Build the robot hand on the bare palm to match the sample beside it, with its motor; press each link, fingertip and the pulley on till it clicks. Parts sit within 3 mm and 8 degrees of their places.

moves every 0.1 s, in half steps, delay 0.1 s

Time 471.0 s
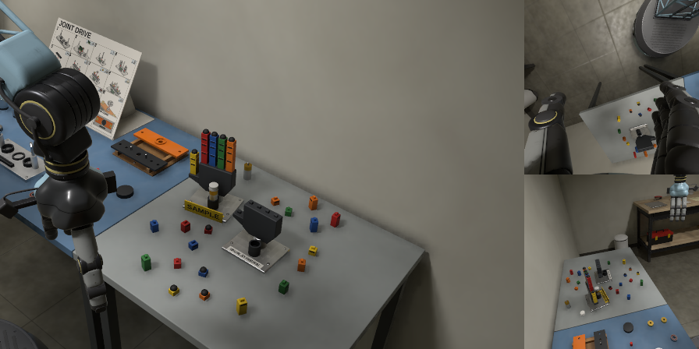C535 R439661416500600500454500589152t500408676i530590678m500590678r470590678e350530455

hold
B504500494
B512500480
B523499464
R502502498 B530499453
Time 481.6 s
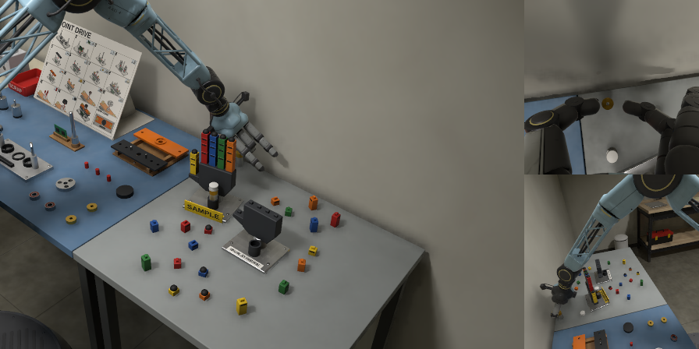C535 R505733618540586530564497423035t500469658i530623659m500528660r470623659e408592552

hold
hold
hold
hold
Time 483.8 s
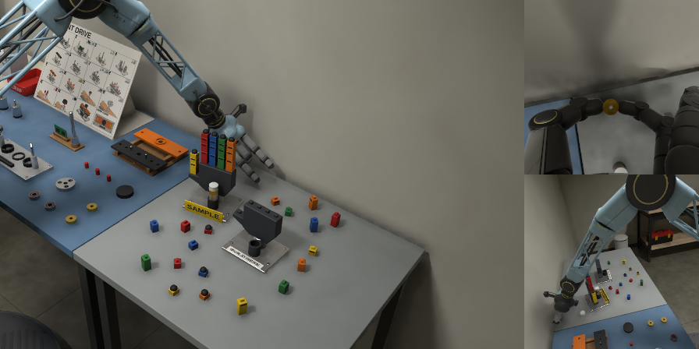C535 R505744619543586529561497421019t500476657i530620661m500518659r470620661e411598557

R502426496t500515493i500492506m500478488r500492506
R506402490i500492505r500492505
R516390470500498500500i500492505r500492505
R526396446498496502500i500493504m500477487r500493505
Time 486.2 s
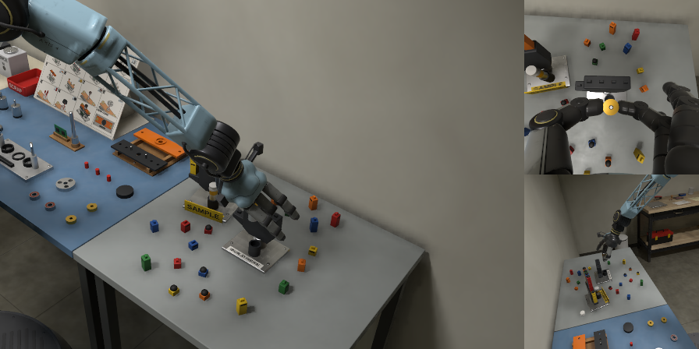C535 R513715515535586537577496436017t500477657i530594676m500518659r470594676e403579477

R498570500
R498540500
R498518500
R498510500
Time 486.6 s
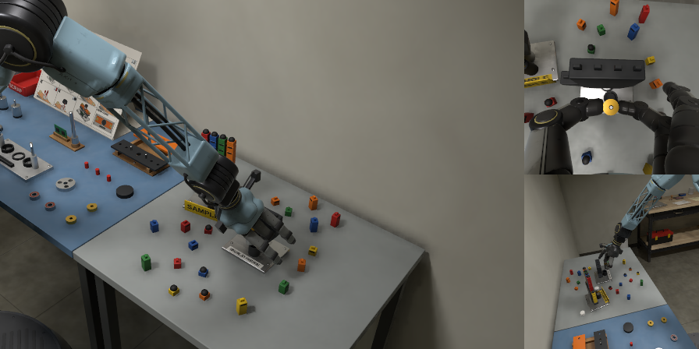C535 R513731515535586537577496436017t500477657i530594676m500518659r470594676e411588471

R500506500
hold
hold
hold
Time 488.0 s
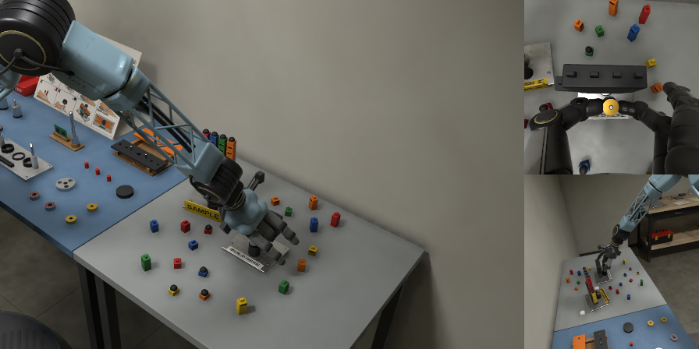C535 R516733517535586537576496436017t500477657i530594676m500518659r470594676e414590473

R502506502
R500510500
R500512500
R498512500
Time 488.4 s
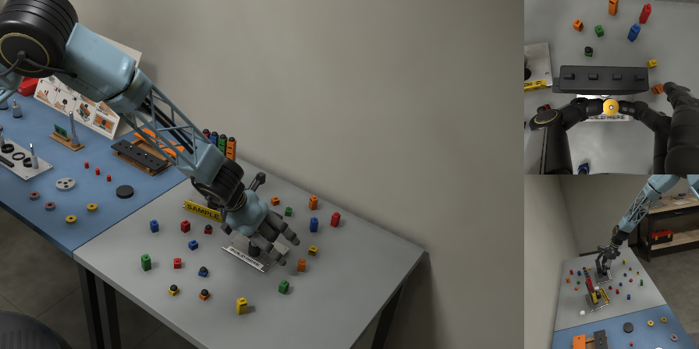C535 R516734518535586537576496436017t500477657i530594676m500518659r470594676e415591473

R500510500
R500510500
R500510500
R500512500
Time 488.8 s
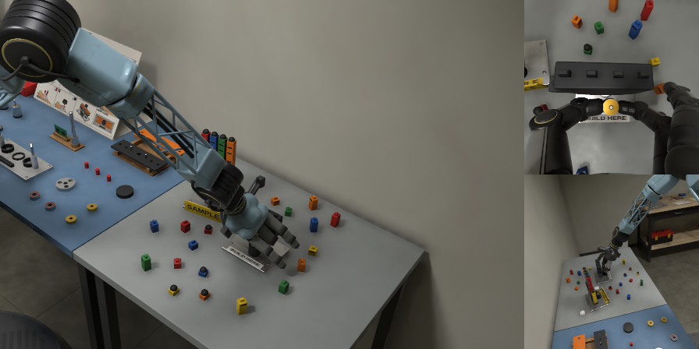C535 R516737518535586537576496436017t500477657i530594676m500518659r470594676e417592472

R500512500
R498510500
R500498500
R500498500
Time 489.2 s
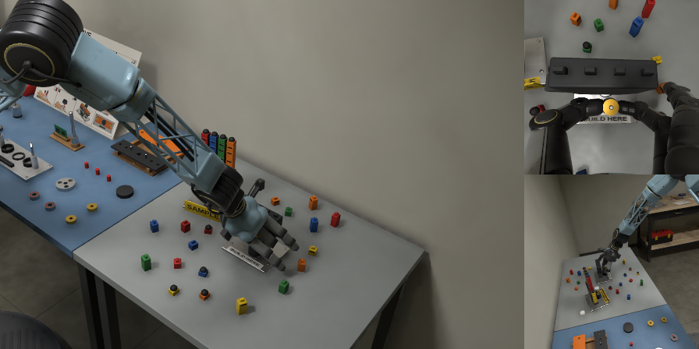C535 R516739518536586537576496436017t500477657i530594676m500518659r470594676e417594472

R500500500
hold
hold
hold
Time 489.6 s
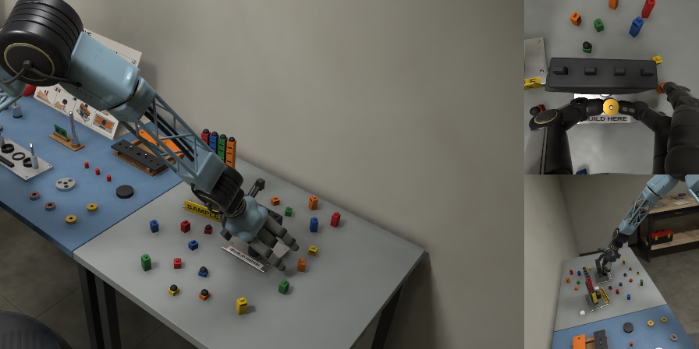C535 R516739518535586537576496436017t500477657i530594676m500518659r470594676e417593472

Rt500510495m500482490
R500498500t500504498m500493497
Rt500499500m500499500
Rm500501500
Rt500499500
hold
Rt500497500i500504498m500503500r500504498
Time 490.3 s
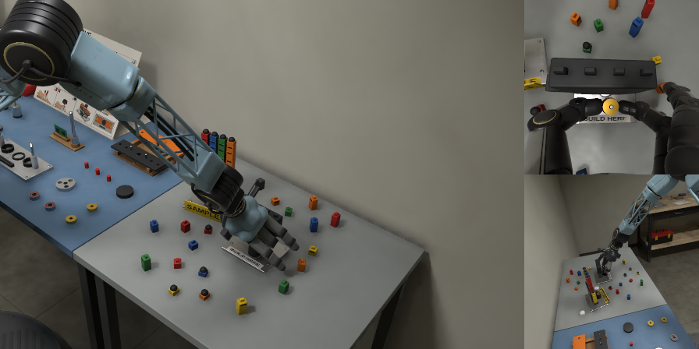C535 R516738518535586537576496436021t500475657i530594676m500520660r470594676e417593472

Rt500493501i500512494m500508500r500513494
Rt500491502i500516491m500510500r500517491
Rt500495500i500521488m500507500r500516490
Rt500499500i500514491m500502500r500516489
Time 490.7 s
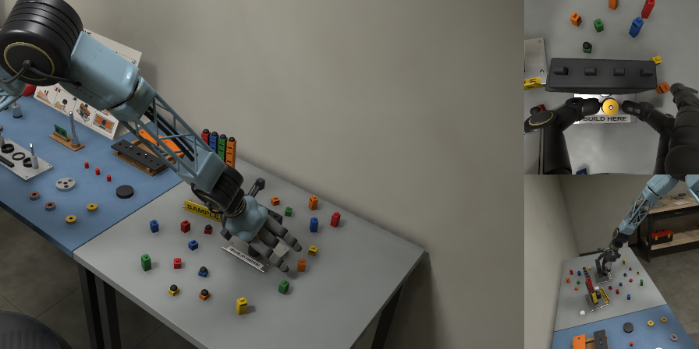C535 R516738518535586537576496436035t500469658i530607670m500527660r470608670e417593472

R500498500t500502499i500511492r500513490
R498484500t500501500i500508494m500501500r500510492
R496464498m500501500
R494432498
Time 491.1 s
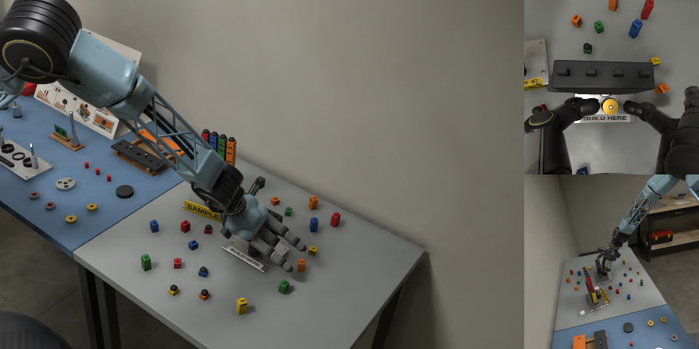C535 R516736518535586537576496436036t500469658i530622659m500529660r470622659e417592472

R494408502498500502500i500502498r500502499
R500402526496500504500e458446554
R514414554492500508500e474460570
R530442584490498510500e502486578
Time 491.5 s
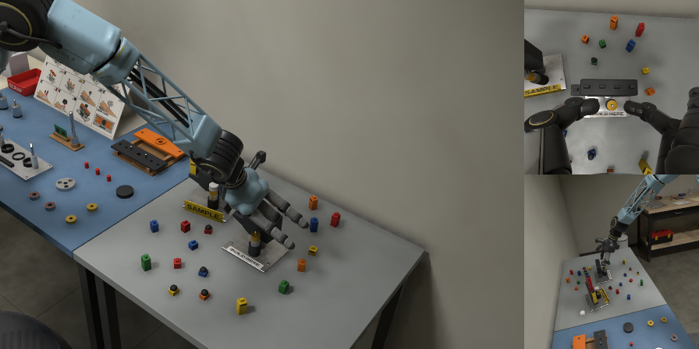C535 R515718521534587536576496435037t500469658i530624657m500529660r470625657e408582479

R540466606488498510500e526510570
R538486612486498510500e538524562
R534494606486498510500e538528570
R522500608488496510500e536528586
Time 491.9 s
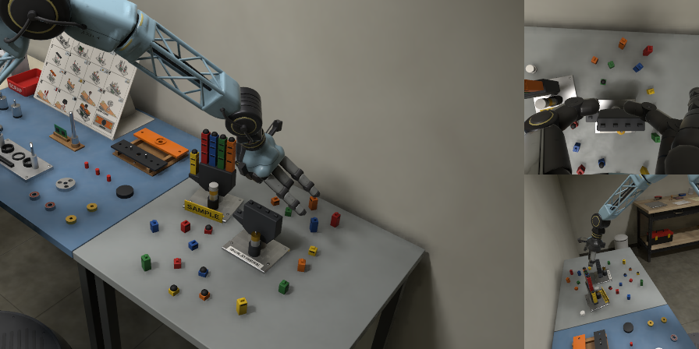C535 R523711542527592528577497437037t500469658i530625657m500529660r470625657e411582493

R512506616486492510500e532530594
R492508616484488512500e524528592
R470510614484484512500
R446512606484480510500
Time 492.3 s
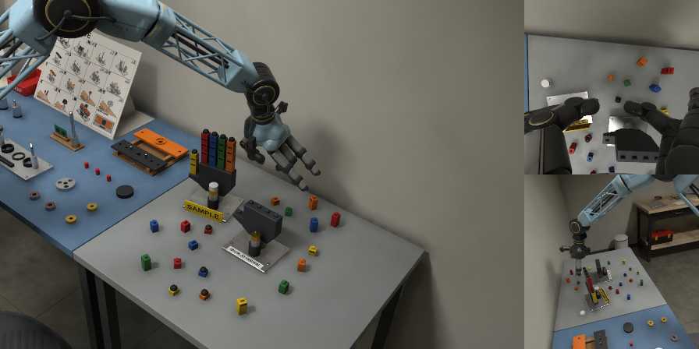C535 R523713566517597520582498442037t500469658i530625657m500529660r470625657e418589512

R426514594484478510500
R412516580484476510500
R402518570484474508500
R398528562484476508500
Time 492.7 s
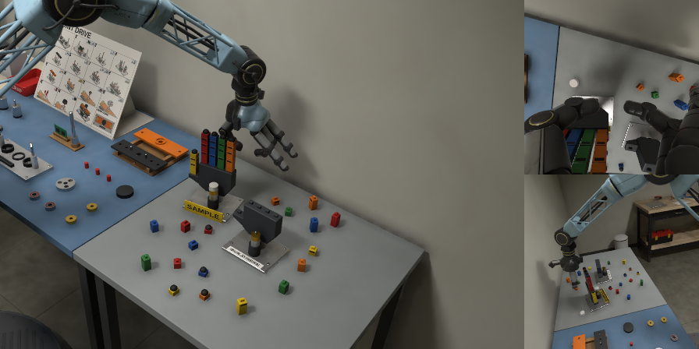C535 R506716584507599510590498457037t500469658i530625657m500529660r470625657e416589527

R400538554486476506500
R416564542488480506500
R438588530490486504500
R464600518494492502500e526540532
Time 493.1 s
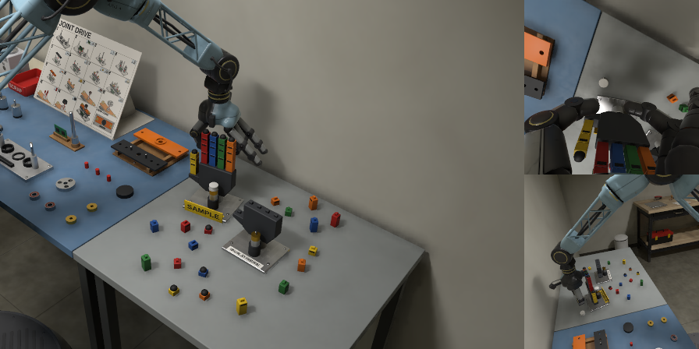C535 R487727595503600501596498472037t500469658i530625657m500529660r470625657e411588537

R484594508498496502500e532544520
R496572500
R498548500
R500524500
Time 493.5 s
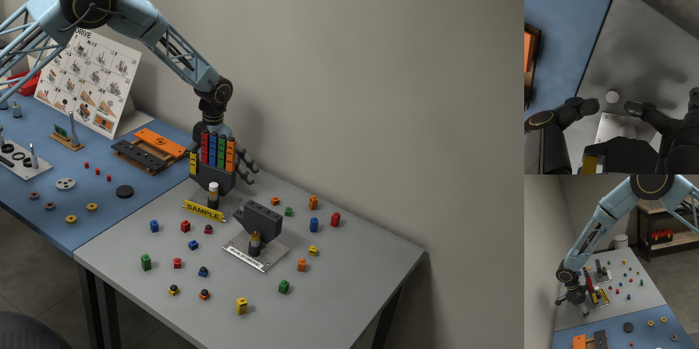C535 R484745596501600499597499475037t500469658i530625657m500529660r470625657e417597543

R500508498
hold
hold
hold
hold
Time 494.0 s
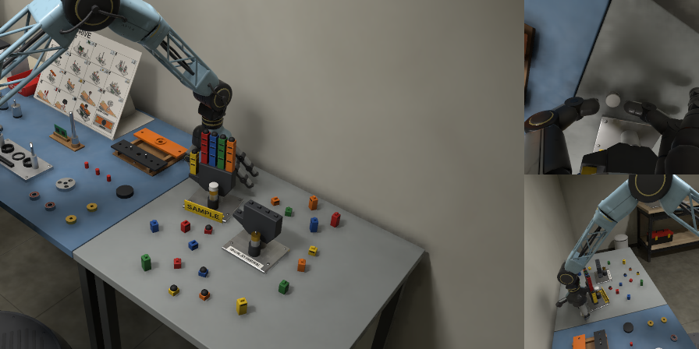C535 R483747596501600499597498475037t500469658i530625657m500529660r470625657e418598544

R502502500
R502506498
R502510498
R502512498
R502512500
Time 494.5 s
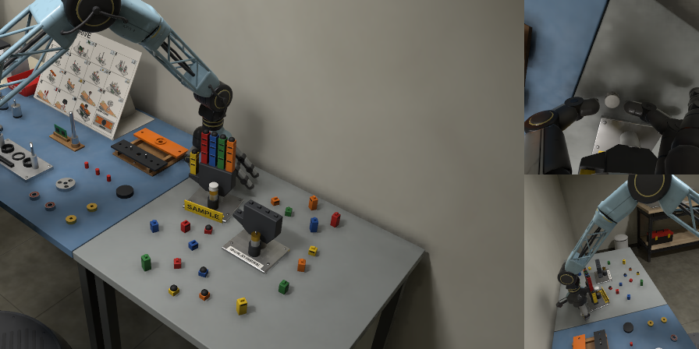C535 R484748596501600499597498475037t500469658i530625657m500529660r470625657e418599544

R502512500
R500510500
R500510500
R500508500
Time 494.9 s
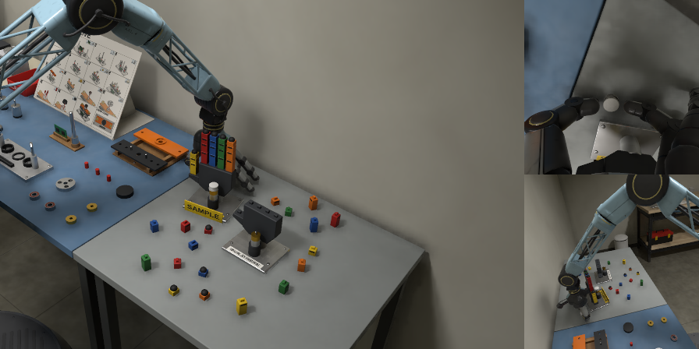C535 R484751596501600499597498475037t500469658i530625657m500529660r470625657e419601545

R500508500
R500510500
R500500500
R500498500
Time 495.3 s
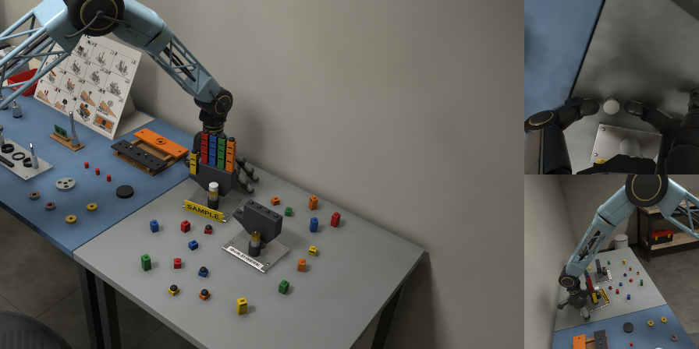C535 R484752596501600500597498475037t500469657i530625657m500529660r470625657e420602545

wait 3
Rt500499501
Rt500503500m500497500
R500502500t500505500m500495500
hold
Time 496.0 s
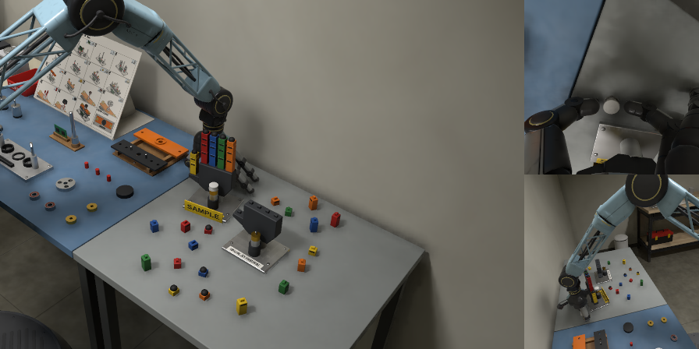C535 R484752596501600499597498475037t500469658i530625657m500529660r470625657e420601545

Rm500495500
Rt500503500m500495500
Rm500495500
Rt500503500m500495500
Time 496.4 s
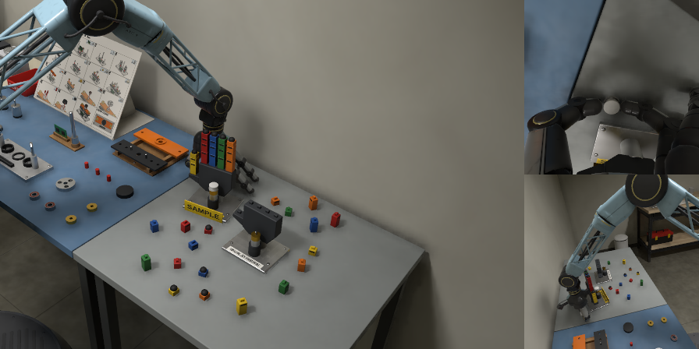C535 R484752596501600499597499475026t500473658i530625657m500523660r470625657e420601545

Rt500498500m500499500
Rt500503498i500497503m500493496r500498502
R500494500t500509495i500494505m500484491r500494505
R500476500t500514493i500493506m500478487r500493506
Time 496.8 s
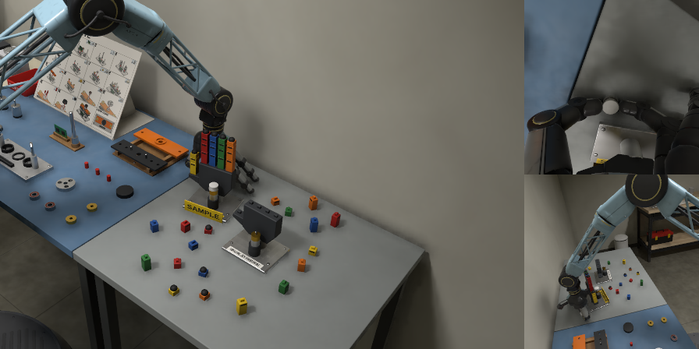C535 R484752596501600499597499475023t500474657i530624657m500520660r470625657e420601545

R502446500i500492506m500480489r500492506
R506412498t500515494i500492506m500479489r500492506
R522394490500502500500i500492506r500492506
R548396476500504500500i500492505m500478489r500492505
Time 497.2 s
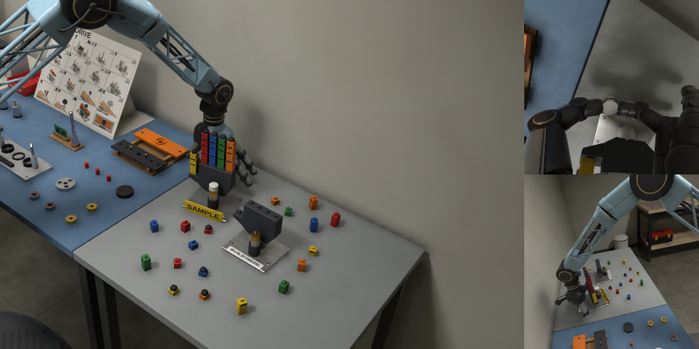C535 R485741596502600500597498475019t500476656i530615664m500518658r470615664e416596543

R576416460500506500500i500492505m500478488r500492505
R598442448500508500500i500492505r500492505
R608462438498510500500i500492505m500477487r500492505
R610476430498512500500i500492505r500492504e546540468
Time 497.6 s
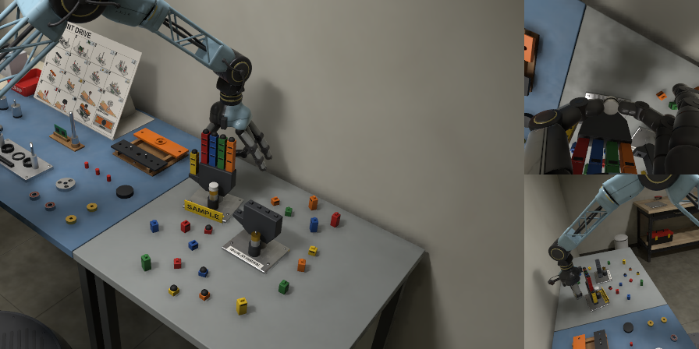C535 R499723589502600500596498471019t500477657i530606671m500519659r470606671e416592536

R602480422500512500500i500493504
R590482410500514500500
R572484398500514498500i500498501r500496502
R546486386500514498500
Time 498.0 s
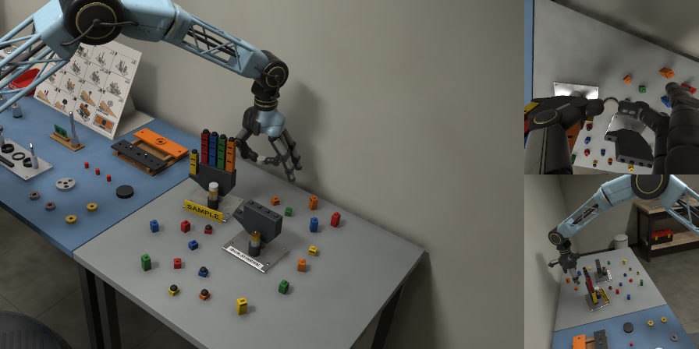C535 R521718572502600499593498462019t500477657i530598676m500519659r470598675e425600529

R520486374500514498500
R494486372500514498500
R472490376498512498500
R458494378498512498500
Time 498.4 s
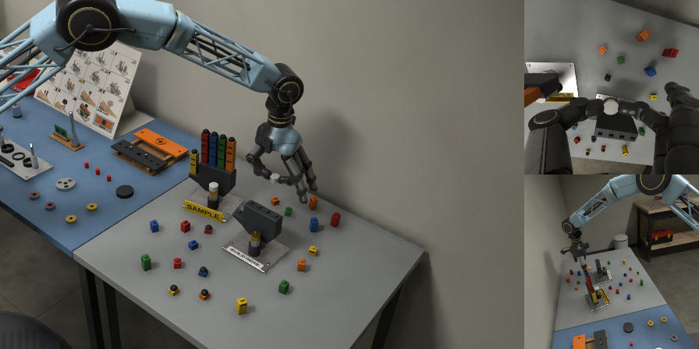C535 R526715547502600499588497453019t500477657i530597676m500519659r470595676e424597517

R450504382500512500500e464456440
R446518388500510500500
R452536406498508500500
R466560440
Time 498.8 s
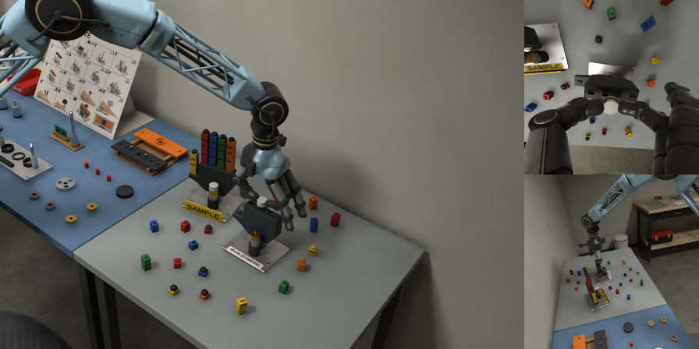C535 R516716521504600499584496446019t500477657i530597676m500519659r470595677e417587505

R484566470500502502500
R494552488500502502500
R498528496
R498514500
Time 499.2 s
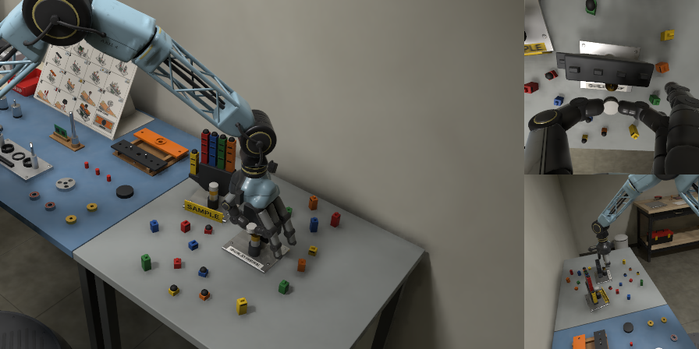C535 R512728513503600498582497443019t500477657i530597676m500519659r470595677e419589502

R500506500
hold
hold
hold
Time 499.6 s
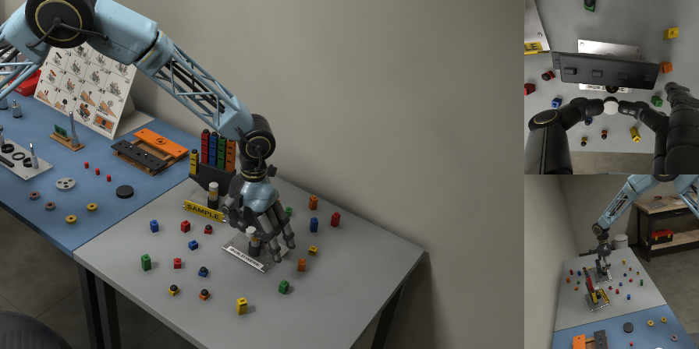C535 R512730513503600498582496443019t500477657i530597676m500519659r470595677e419590502

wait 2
R502500502
R504500504
R506500508
R508500510
R508500510
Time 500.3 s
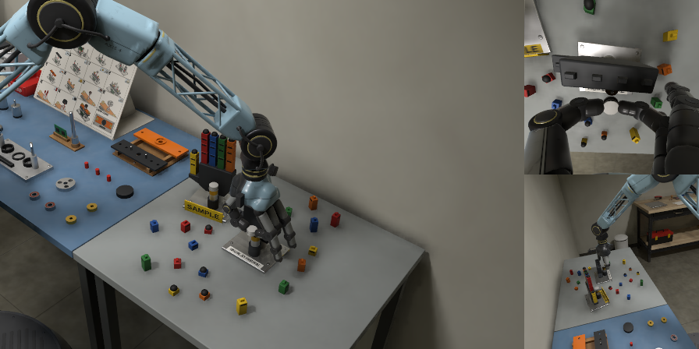C535 R513730514503600498582496443019t500477657i530597676m500519659r470595677e420590503

R508500508
R506502508
R506502510
R506502508
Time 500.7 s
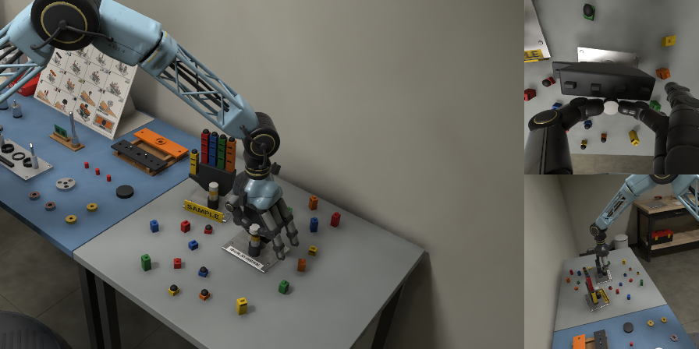C535 R514730516503600498582496443019t500477657i530597676m500519659r470595677e421592504

R506500506
R504504504
R502508502
R500510500
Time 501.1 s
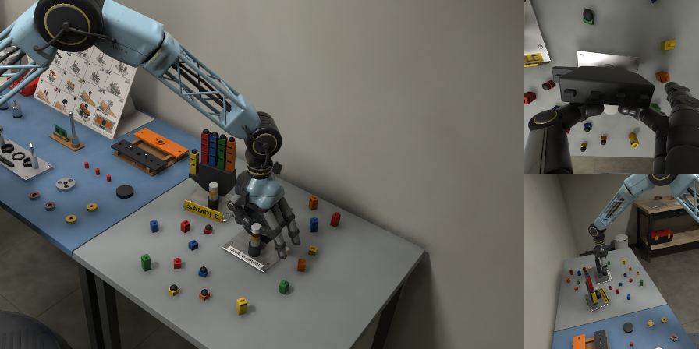C535 R515731517503600498582496443019t500477657i530597676m500519659r470595677e422593505

R500510500
R500512500
R500512500
R500512500
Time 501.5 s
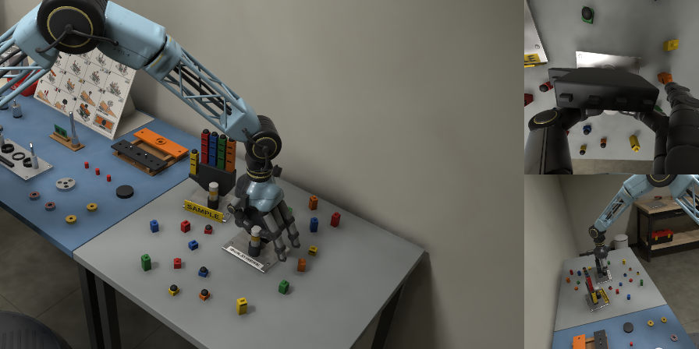C535 R515734517503600498582496443019t500477657i530597676m500519659r470595677e423594505

R500512500
R500516500
R500518500
R498518502i500499500m500480490
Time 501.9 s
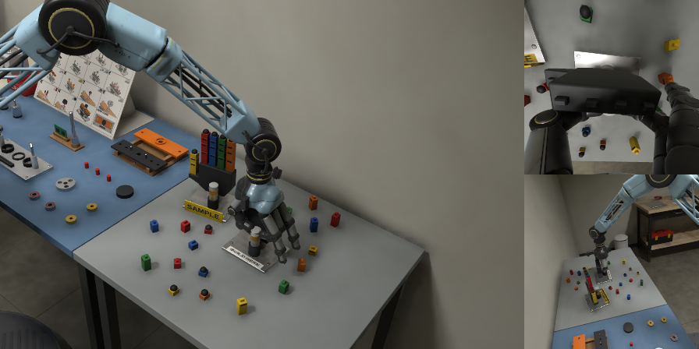C535 R516735517503600498582496443016t500478655i530597676m500517657r470595677e423595505

R500500500
hold
Ri500498500m500478488
hold
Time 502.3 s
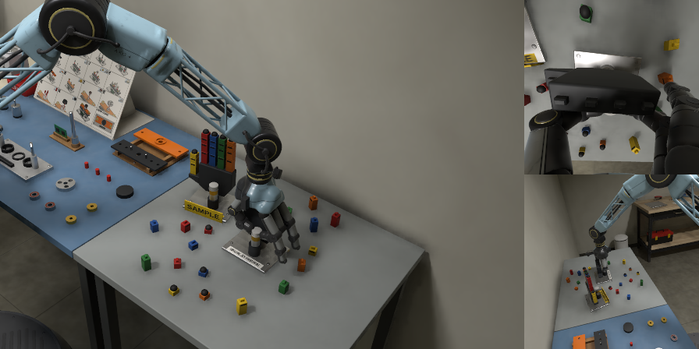C535 R516734517503600498582496443017t500478655i530596676m500519659r470595677e423595505

hold
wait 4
R498502502t500509496m500481490
Rt500503499m500493498
R500500500t500500499m500499500
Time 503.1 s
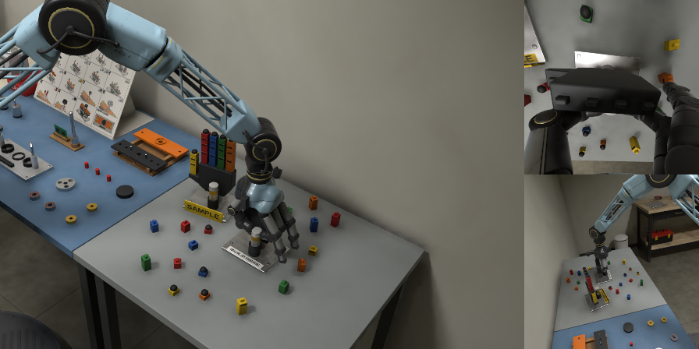C535 R515734517503600498582496443019t500477656i530594676m500519659r470595677e423594505

R500500500t500500499m500501500
Rt500500499
Rt500500499
Rt500498500i500502499m500502500r500502499
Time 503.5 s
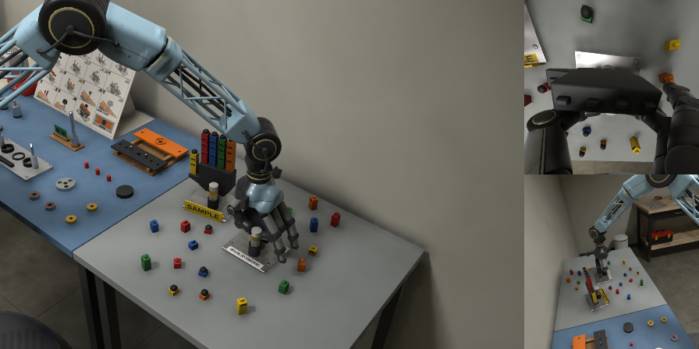C535 R515734517503600498582496443023t500475656i530594676m500521660r470595677e423594505

Rt500493501i500512495m500508500r500511494
Rt500491502i500520489m500509500r500517491
Rm500506500r500522486
Rt500497501i500516489r500516489
R500498500t500502501i500512491m500498500r500512490
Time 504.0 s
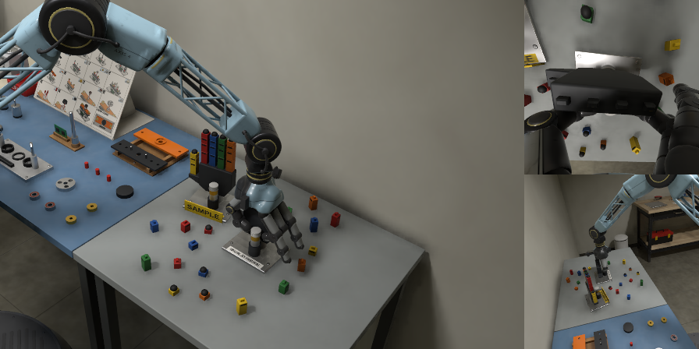C535 R515734517503600498582496443038t500468657i530610668m500529660r470611668e423594505

R500484500i500510492r500508494
R500466500i500506495
R502436502r500503497
R506412506502502500500t500501500r500501499
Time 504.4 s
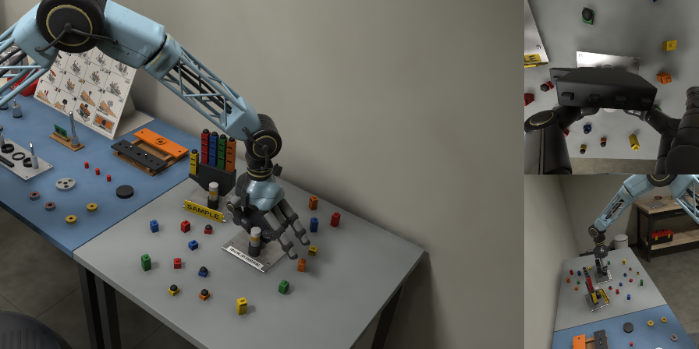C535 R515731517503600498582496443035t500470658i530623658m500528660r470624658e422593505

R518412520504504498500
R532438538508508496500
R552480562512514492500
R568516578514518488500
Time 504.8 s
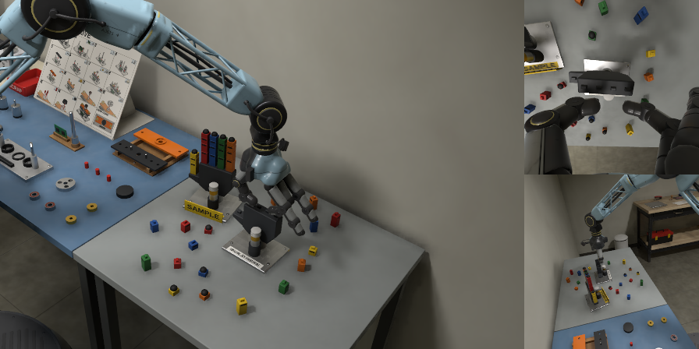C535 R519714521505600501580496441034t500470658i530624657m500527660r470625657e417588506

R574538586514518488500
R574548588514518486500
R574554586514518484500
R572556584512518484500e542560530
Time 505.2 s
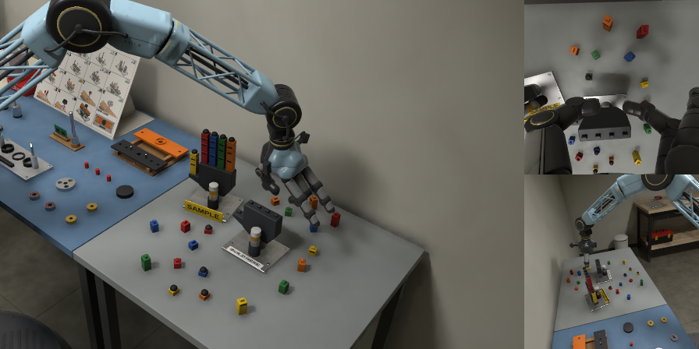C535 R534720539514599509572497430034t500470658i530624657m500527660r470625657e425597512

R572556584512516484500e540562536
R572554582510516484500e538566542
R564548578508512486500e532566544
R556542566506510488500
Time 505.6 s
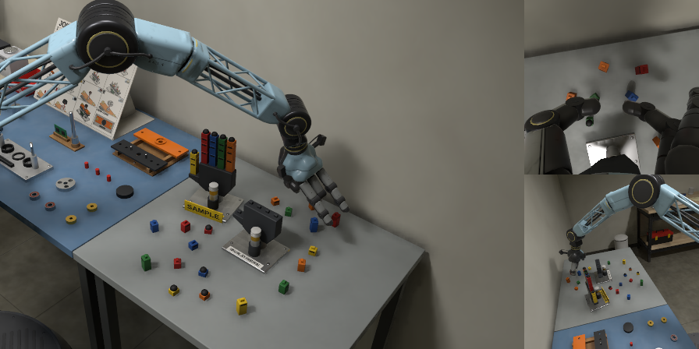C535 R550731557524596515562496422034t500470658i530624657m500527660r470625657e434611520

R540530546504506492500
R524522530
R510514512
hold
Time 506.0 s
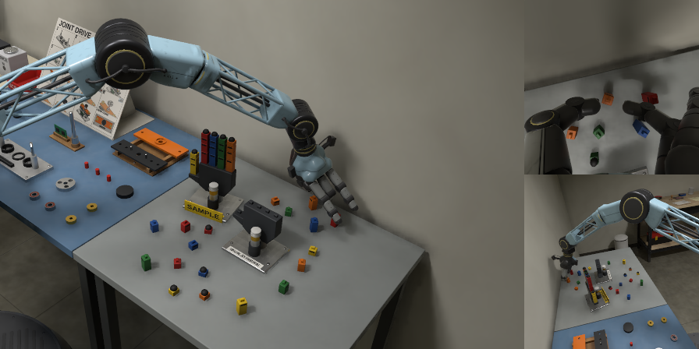C535 R559738567529594516558496419034t500470658i530624657m500527660r470625657e439623527

R500500500502500498500
hold
hold
hold
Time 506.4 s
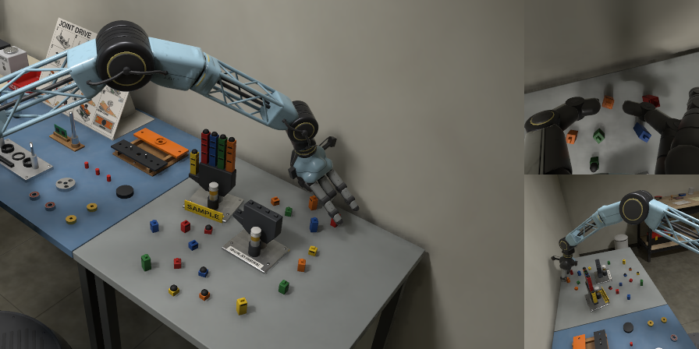C535 R559739568530594517558496419034t500470658i530624657m500527660r470625657e439623527

R498508502
R496516504
R496528504
R498532502
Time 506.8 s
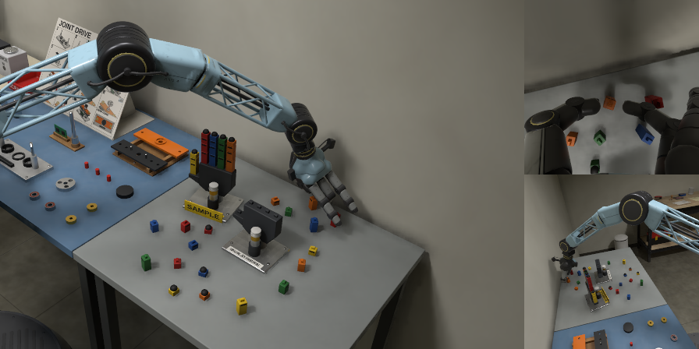C535 R559741568530594517558496419034t500470658i530624657m500527660r470625657e439624527

R500528500
R500518500t500501500m500499500
R500508500t500505500m500495500
R500506500
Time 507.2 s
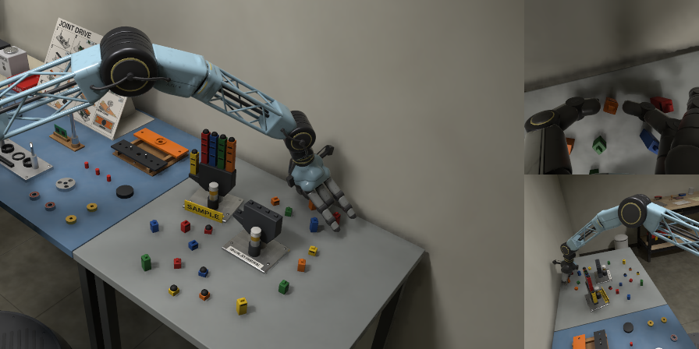C535 R559747568530594517558496419033t500471658i530624657m500527660r470625657e441627528

Rm500495501
Rt500503500m500495501
Rt500503500m500495500
Rt500503500m500494500
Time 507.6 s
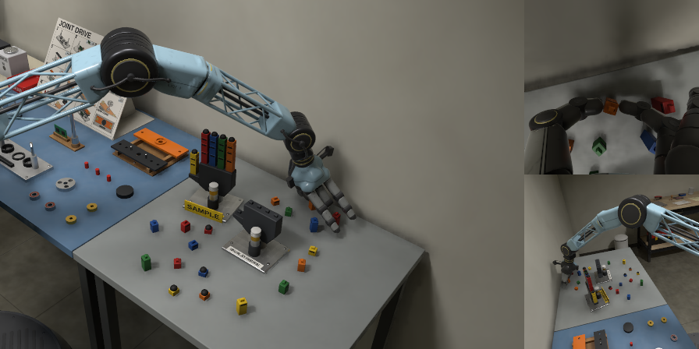C535 R559747568530594517558496419022t500475658i530624657m500521661r470625657e441627528

Rt500504500m500494500
Rt500501499m500496498r500499501
R498498500t500507495i500494505m500488492r500494505
R494486494t500512492i500493506m500480486r500493506
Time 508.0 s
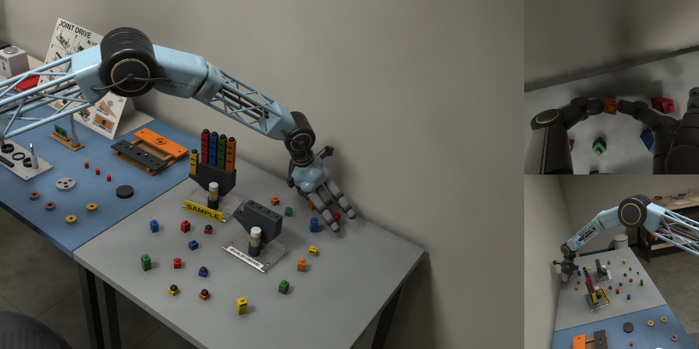C535 R559747568530594517558496419018t500477659i530624657m500517661r470624657e441627528

R488470482500496500500t500514492i500492506m500478486r500492506
R472450454500490500500t500514493i500492506m500477487r500492506
R456438430500484500500i500492506r500492506
R446432414500482500500i500492505r500492505
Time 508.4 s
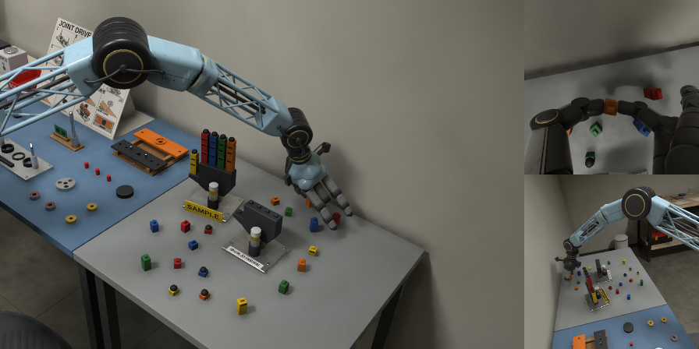C535 R555740562530594518562495422015t500478657i530615665m500516659r470615665e438620524

R442432410500480502500i500492505m500477486r500492505
R440434406500480502500i500492505r500492505
R438434404500478502500i500492505r500492505
R438436406500478504500i500492505r500492505
